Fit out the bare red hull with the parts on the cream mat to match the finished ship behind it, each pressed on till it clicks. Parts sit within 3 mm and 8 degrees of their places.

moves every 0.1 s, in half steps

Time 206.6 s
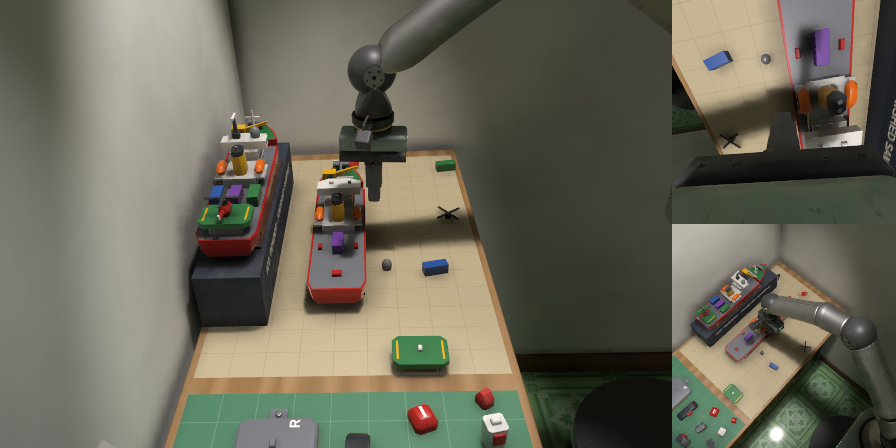C533 R511639478500600500401500510010e589533480

R571536431500476500540
R571536431498476499516
R568534434498476499500
R561530441500480500500
R551524453500484500500
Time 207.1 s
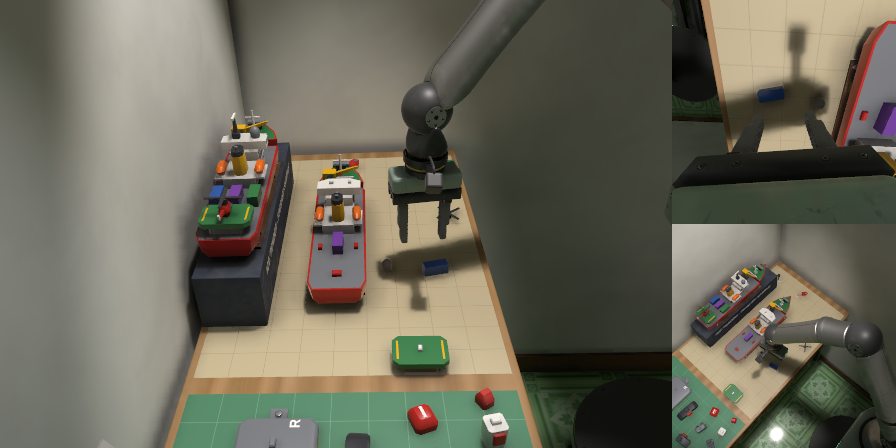C533 R530648460500600499401499488055e593526474

R529514474500490500500
hold
R500500500
hold
R500504500
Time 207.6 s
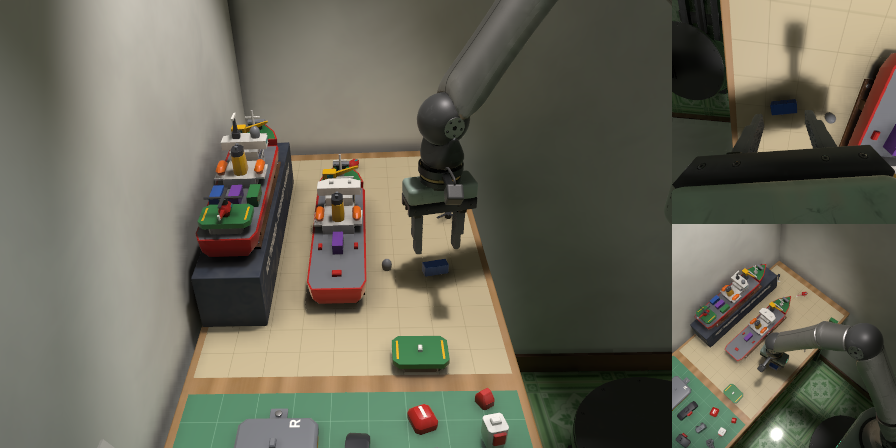C533 R534650456499600499401499484055e594525473

R499520502501498498500
R499536502
R500542500
R500540500500498500493
R500532500
